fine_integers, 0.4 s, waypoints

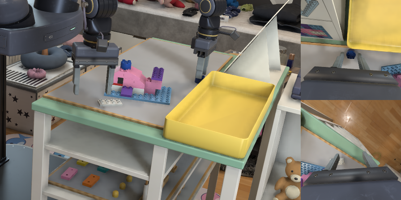R 473 -364 75, 0 0 -100, -76 -65 0, 74. L 647 76 42, 0 0 -100, 1 -100 0, 43. Base. Camera 1007 -1461 545, -30 88 -37, 92 36 12
47290,-36420,7497,28520,-13154,26,7360,64689,7577,4203,31386,117,-68,4250,0,0,0

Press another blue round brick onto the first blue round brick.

47277,-36431,7505,28523,-13155,29,7360,64666,7512,2701,31405,117,-88,250,2,-3,-1
